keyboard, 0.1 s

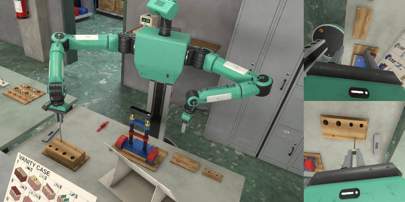R -437 918 1103, -1 100 -2, -98 -1 22, 12. L 291 901 1113, -1 100 1, -46 0 -89, 60. Base. Camera 1141, 6 55 83, 99 -10 0

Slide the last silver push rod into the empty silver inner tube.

R> d1 r15 x11
